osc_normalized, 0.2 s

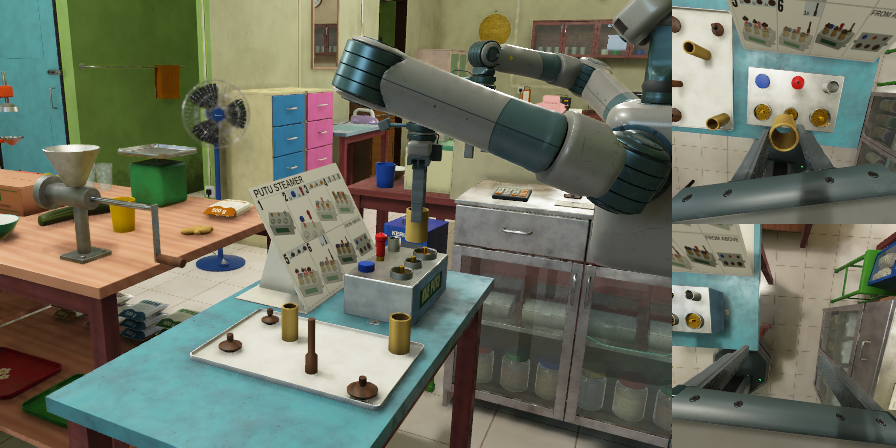R 505 -353 320, 0 0 -100, 0 -100 0, 128. L 493 64 227, -1 1 -100, 32 -95 -1, 49. Base. Camera -25 1260 550, 50 -82 -26, -85 -53 2

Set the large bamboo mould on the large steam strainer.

[0.000, -0.002, -0.001, 0.000, 0.000, 0.000, -1.00, 0.051, -0.282, -0.043, 0.000, 0.000, 0.000, 0.33, 0.000, 0.000, 0.000]
